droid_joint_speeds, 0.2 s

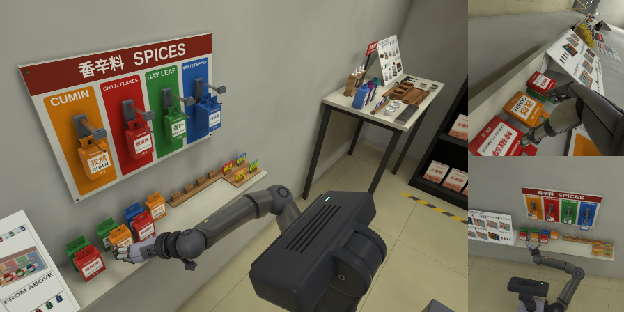R joints 108 29 89 113 -134 -58 2, 535 88 862, 86 -16 -48, 18 98 0, 81, tips 13 -8 104, 18 86 105, 3 86 105, -11 86 102. Torso joints 491. Base. Camera 32 271 1522, 53 -61 -58, -73 -68 4

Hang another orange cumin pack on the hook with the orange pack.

[-0.17, -0.10, -0.11, -0.20, -0.23, 0.15, 0.04, 0.00, 0.000, 0.000, 0.000, 0.000, 0.000, 0.000, 0.000, 0.000, 0.000, 0.000, 0.000, 0.000, 0.000, 0.000, 0.000, 0.00]
